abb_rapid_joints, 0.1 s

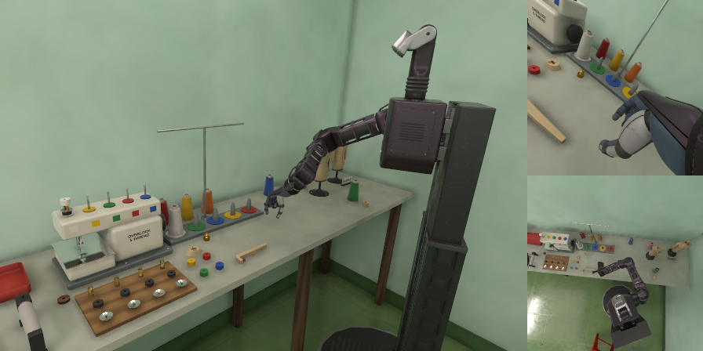R joints 66 9 -104 95 24 -81 121, 473 87 112, 6 20 -98, 96 -28 0, 23, tips 13 15 104, 13 64 105, 5 36 62, -8 34 56, -18 33 50. Torso joints 762. Base. Camera 107 1169 625, 34 -89 -30, -93 -37 5
MoveAbsJ [65.8,9.2,-103.9,95.2,24.5,-80.7,121.0], vmax, fine, tool0;
g_MoveTo 23.0;
Set_thumb [12.6,14.6,104.2];
Set_index [12.9,64.0,105.3];
Set_middle [4.8,36.4,62.2];
Set_ring [-8.4,33.8,55.6];
Set_little [-17.6,32.9,50.0];
Set_torso [762.4];
Set_base [0.0,0.0,0.0];

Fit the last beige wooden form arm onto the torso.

MoveAbsJ [61.2,-4.2,-105.0,77.0,24.5,-80.4,125.5], vmax, fine, tool0;
g_MoveTo 23.1;
Set_thumb [12.7,14.5,104.3];
Set_index [12.8,64.0,105.3];
Set_middle [4.7,36.5,62.3];
Set_ring [-8.4,33.8,55.0];
Set_little [-17.3,33.0,50.1];
Set_base [0.0,0.1,0.0];
